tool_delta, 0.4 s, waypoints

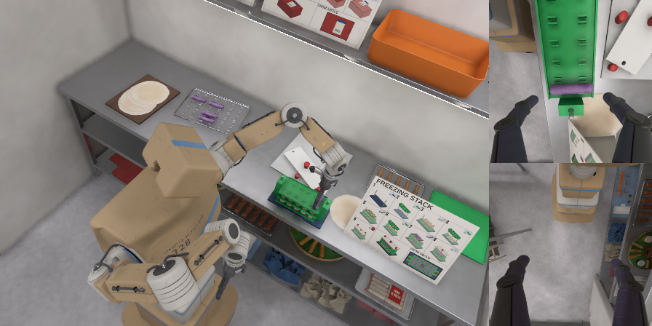R 64 1172 454, 0 100 0, 53 0 85, 126, tips 0 -74 146, 0 74 147. L 443 1267 861, 0 100 0, 53 0 85, 104, tips 0 60 146, 0 -60 147. Base. Camera 1414, 7 78 62, 100 -9 0

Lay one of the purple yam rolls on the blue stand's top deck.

R500500500500500500500 L501502515500500500490t500495501i500509501 B500500500
